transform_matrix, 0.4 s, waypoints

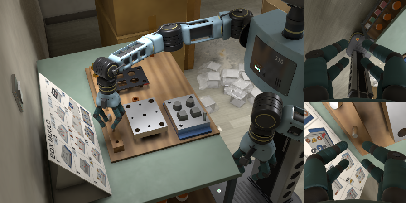R 660 -205 112, 13 16 -98, -76 65 0, 23, tips 19 -20 131, 19 19 131, -19 19 131, -19 -20 131. L 422 279 247, -1 0 -100, 39 -92 0, 22, tips 19 19 131, 19 -19 131, -19 -19 131, -19 18 131. Base. Camera 905 668 1037, -32 -66 -68, -88 47 -4
right matrix: -0.632 -0.763 0.131 0.660 -0.747 0.646 0.159 -0.205 -0.207 0.003 -0.978 0.112; gripper: 0.023; thumb: 0.019 -0.020 0.131; index: 0.019 0.019 0.131; middle: -0.019 0.019 0.131; ring: -0.019 -0.020 0.131
left matrix: 0.922 0.388 -0.007 0.422 0.388 -0.922 0.001 0.279 -0.006 -0.003 -1.000 0.247; gripper: 0.022; thumb: 0.019 0.019 0.131; index: 0.019 -0.019 0.131; middle: -0.019 -0.019 0.131; ring: -0.019 0.018 0.131
base: 0.000 0.000 0.000

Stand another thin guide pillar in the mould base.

right matrix: -0.632 -0.763 0.135 0.659 -0.747 0.646 0.157 -0.206 -0.207 -0.001 -0.978 0.072; thumb: 0.019 -0.019 0.131
left matrix: 0.922 0.388 -0.008 0.422 0.388 -0.922 0.001 0.280 -0.007 -0.004 -1.000 0.247; thumb: 0.019 0.019 0.132; ring: -0.019 0.019 0.131
